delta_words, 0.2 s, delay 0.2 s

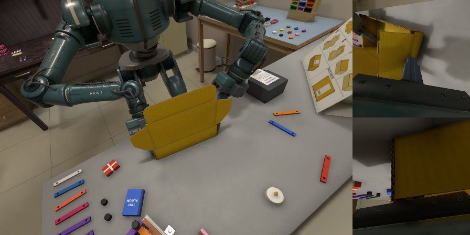R -144 473 317, 21 77 -60, 93 3 36, 8. L 79 420 432, -54 82 -21, 76 58 30, 0. Base. Camera 1198, -10 72 69, 99 14 0

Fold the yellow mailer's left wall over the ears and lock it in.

R down 9 near 2 tipnear 2 tipleft 1 close 8 L right 11 down 10 away 3 tipnear 2 tipleft 4 open 50 B500500500
